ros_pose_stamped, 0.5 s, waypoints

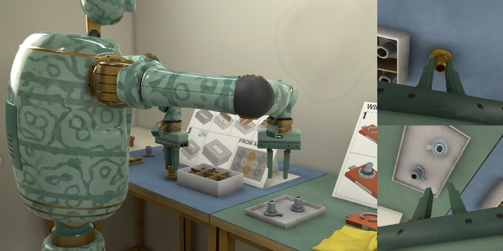R 496 -284 96, 0 0 -100, -82 57 0, 29. L 344 83 40, -1 1 -100, -33 94 1, 21. Base. Camera -252 -1312 471, 42 89 -19, 90 -43 0
right_pose: {position: {x: 0.4963, y: -0.2843, z: 0.0955}, orientation: {x: 0.463, y: -0.886, z: 0.000, w: 0.002}}
right_gripper: {position: 0.0290}
left_pose: {position: {x: 0.3439, y: 0.0833, z: 0.0399}, orientation: {x: 0.168, y: -0.986, z: -0.004, w: 0.002}}
left_gripper: {position: 0.0210}
base: {forward: 0.0000, left: 0.0000, turn_left: 0.000}

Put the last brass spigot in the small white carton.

right_pose: {position: {x: 0.4961, y: -0.2844, z: 0.0958}, orientation: {x: 0.463, y: -0.886, z: 0.000, w: 0.001}}
left_pose: {position: {x: 0.3585, y: 0.0317, z: 0.1043}, orientation: {x: 0.167, y: -0.986, z: -0.003, w: 0.001}}
left_gripper: {position: 0.0124}
base: {forward: 0.0001, left: 0.0003, turn_left: -0.001}
